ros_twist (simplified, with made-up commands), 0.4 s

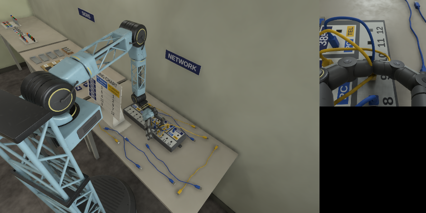R 495 -289 80, -33 -79 -52, -92 40 -2, 0, tips 0 -11 155, 30 95 176, 0 8 157, -30 94 176. Base. Camera -250 -558 1050, 68 26 -69, 41 -91 6

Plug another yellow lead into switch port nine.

twist: {linear: {x: 0.001, y: 0.004, z: 0.036}, angular: {x: 0.00, y: 0.00, z: 0.00}}
gripper: {position: 0.000}
thumb: {thumb_x: 0.000, thumb_y: 0.000, thumb_z: 0.000}
index: {index_x: 0.000, index_y: 0.000, index_z: 0.000}
middle: {middle_x: 0.000, middle_y: 0.000, middle_z: 0.000}
ring: {ring_x: 0.000, ring_y: 0.000, ring_z: 0.000}
cmd_vel: {linear: {x: 0.000, y: 0.000}, angular: {z: 0.000}}
